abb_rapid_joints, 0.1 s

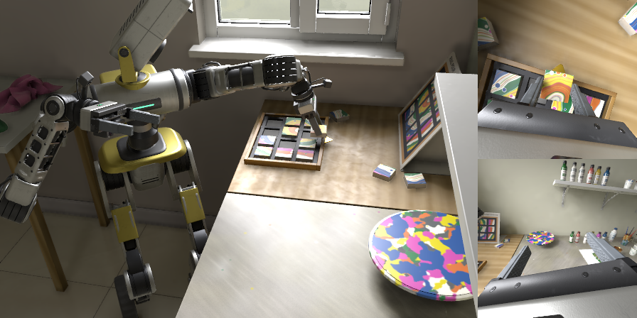R joints 64 31 -24 130 -121 68 9, 432 -43 401, 65 76 -7, 74 -60 31, 110. L joints 115 23 97 131 108 64 -100, 118 571 69, 18 34 -92, 88 -48 0, 53. Torso joints 287. Base. Camera 1419 -150 946, -79 26 -56, 35 94 -6
T_ROB_R: MoveAbsJ [63.8,31.3,-23.9,130.2,-121.3,68.1,8.8], vmax, fine, tool0;
T_ROB_R: g_MoveTo 110.0;
T_ROB_L: MoveAbsJ [115.0,22.6,96.9,130.8,107.8,64.4,-100.3], vmax, fine, tool0;
T_ROB_L: g_MoveTo 53.2;
Set_torso [286.8];
Set_base [0.0,0.0,0.0];

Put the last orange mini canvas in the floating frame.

T_ROB_R: MoveAbsJ [63.7,31.3,-23.9,130.2,-121.4,68.1,8.8], vmax, fine, tool0;
T_ROB_L: MoveAbsJ [115.2,30.5,94.4,131.3,108.3,69.6,-112.1], vmax, fine, tool0;
T_ROB_L: g_MoveTo 50.2;
Set_base [-0.2,0.0,0.0];
